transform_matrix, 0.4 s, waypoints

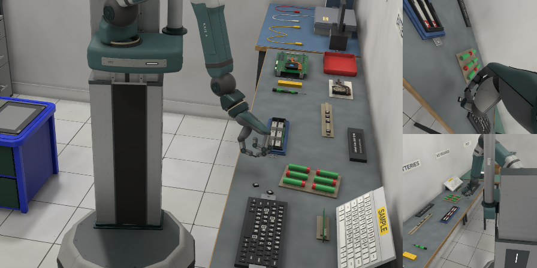R 428 423 62, 44 -7 -89, 17 99 0, 3, tips 18 33 106, 18 58 108, 7 45 64. Base. Camera 1903 194 922, -88 4 -47, 2 100 4
matrix: -0.881 0.169 0.443 0.428 0.152 0.986 -0.074 0.423 -0.449 0.003 -0.894 0.062; gripper: 0.003; thumb: 0.018 0.033 0.106; index: 0.018 0.058 0.108; middle: 0.007 0.045 0.064
base: 0.000 0.000 0.000

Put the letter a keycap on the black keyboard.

matrix: -0.883 0.167 0.438 0.431 0.151 0.986 -0.071 0.423 -0.443 0.003 -0.896 0.060; gripper: 0.000; thumb: 0.018 0.035 0.106; index: 0.019 0.052 0.105
base: 0.090 0.001 0.013
